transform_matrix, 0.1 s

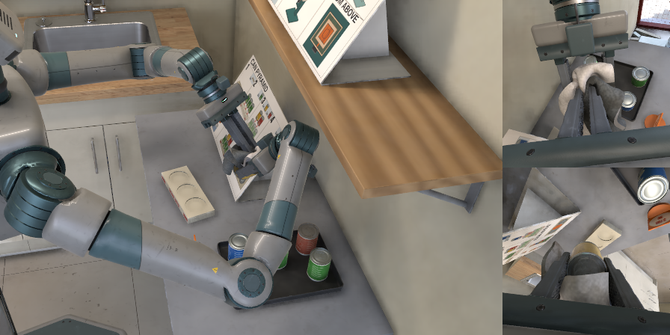R 604 -124 256, -10 64 -76, -93 -34 -17, 58. L 605 -136 313, 35 -58 -74, -92 -34 -17, 10. Base. Camera 7 -1086 1225, 40 64 -65, 87 -49 6
right matrix: 0.366 -0.926 -0.096 0.604 -0.691 -0.339 0.638 -0.124 -0.624 -0.167 -0.764 0.256; gripper: 0.058
left matrix: 0.154 -0.924 0.350 0.605 -0.742 -0.342 -0.576 -0.136 0.652 -0.172 -0.738 0.313; gripper: 0.010
base: 0.000 0.000 0.000

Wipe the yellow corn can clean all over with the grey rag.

right matrix: 0.382 -0.919 -0.094 0.605 -0.683 -0.349 0.642 -0.126 -0.623 -0.181 -0.761 0.256; gripper: 0.047
left matrix: 0.155 -0.925 0.347 0.615 -0.747 -0.339 -0.572 -0.153 0.647 -0.171 -0.743 0.296; gripper: 0.006
